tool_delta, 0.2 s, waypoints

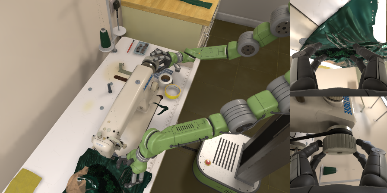R 35 791 790, -89 -16 -43, 21 -97 -9, 86, tips 18 -50 146, 18 52 147, -18 49 147, -18 -46 147. L -81 913 250, -46 86 -23, 44 0 -90, 78, tips 18 44 147, 18 -51 147, -18 -42 147, -18 42 147. Camera 963, 0 81 59, 100 0 0

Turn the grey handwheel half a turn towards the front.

R499503478501500502505t500496500i500502500m500501500r500496500 L500520465500501499493t500500500i500506500m500499500r500501500
